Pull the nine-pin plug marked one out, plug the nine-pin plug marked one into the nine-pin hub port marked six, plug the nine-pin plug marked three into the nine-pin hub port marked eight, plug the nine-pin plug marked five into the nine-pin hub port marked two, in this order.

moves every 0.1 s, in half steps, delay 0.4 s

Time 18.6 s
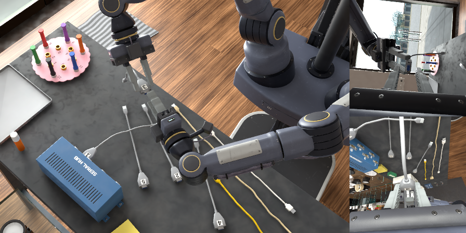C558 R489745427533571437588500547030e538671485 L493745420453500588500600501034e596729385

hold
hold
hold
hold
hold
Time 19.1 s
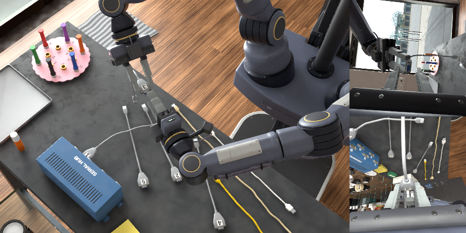C558 R489745427533571437588500547030e538671485 L493745420453500588500600501034e596729385

hold
hold
hold
hold
hold
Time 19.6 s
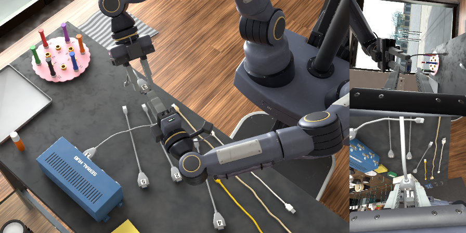C558 R489745427533571437588500547030e538671485 L493745420453500588500600501034e596729385

hold
hold
hold
L493498518498500501496
L485498534497500500492
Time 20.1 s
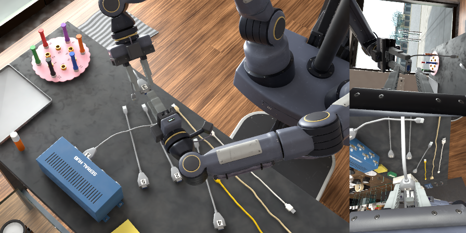C558 R489745427533571437588500547030e538671485 L493745420453500588500600501034e596729385

L481498545
L484500538
L493500523
L499498508
hold
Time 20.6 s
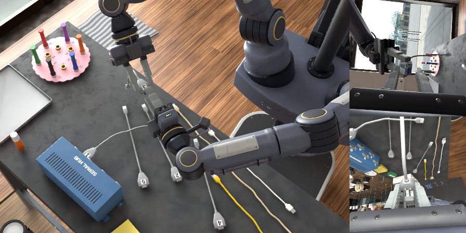C558 R489745427533571437588500547030e538671485 L491745424453501588500600499034e595729387

L503498500500500500474
hold
hold
hold
hold
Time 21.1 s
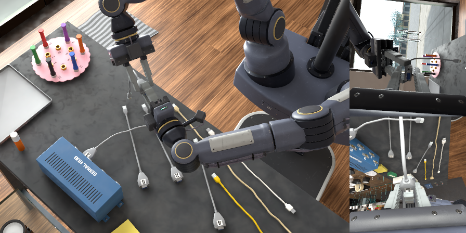C558 R489745427533571437588500547030e538671485 L488745428453501588501600499019e593730389

hold
hold
R504498502500500500522
hold
hold
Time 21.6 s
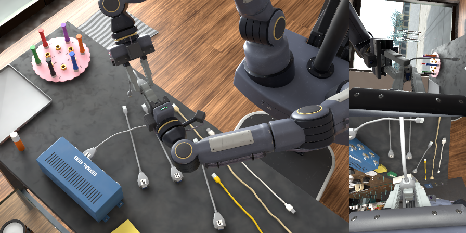C558 R489745427533571437588500547030e538671485 L488745428453501588501600499014e592730389

R503498500
hold
hold
L504498502492500519500
L504498502471500555500
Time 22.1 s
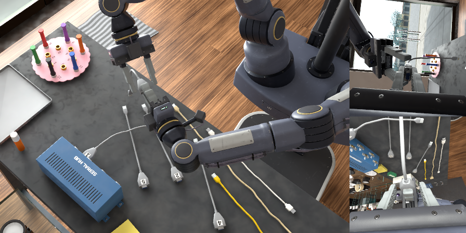C558 R489745427533570437588500547052e538671485 L488745428453501588501600499014e592730389

R503500500497500500500 L503498500454500585500
L504498499448500597500
R502500503496500498500 L504498499448500597500
L504498502448500597500
R503498500498500497500 L504498502447500598500
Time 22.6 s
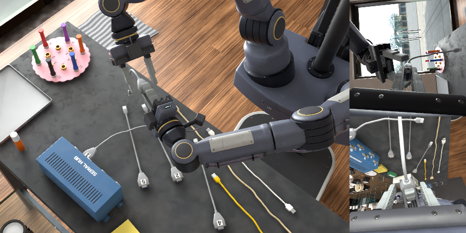C558 R489745427533570437588500547052e538671485 L488745428453501588476596487014e593730389

R503498500 L504498502447500598500
R503500500497500500500 L503498500447500598500
R504500502497500500500 L503498500448502597500
R502498503496500498500 L503498500447500598500
R501498502 L503498500448500597500
